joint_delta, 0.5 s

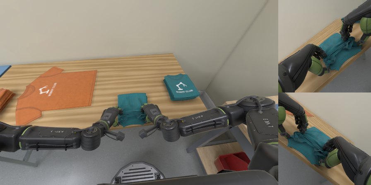R joints 62 43 -109 129 -11 -70 102, 394 -63 36, 29 20 -94, 92 22 33, 40, tips 15 19 125, 21 75 125, 4 74 125, -12 75 121, -27 77 109. L joints 58 47 -105 131 -11 -67 100, 388 77 37, 28 -21 -94, -92 21 -32, 41, tips 15 -19 125, 21 -75 126, 4 -75 125, -12 -74 121, -28 -77 109. Torso joints 428. Base. Head -5 50. Camera 99 -7 593, 64 -6 -77, -9 -100 0

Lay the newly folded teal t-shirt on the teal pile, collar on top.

R528500495496585530455501t500499500i500501500m500500499r500500500l500500500 L530500492496582526449499t500500500i500500500m500501500r499501500l500500500 E499500
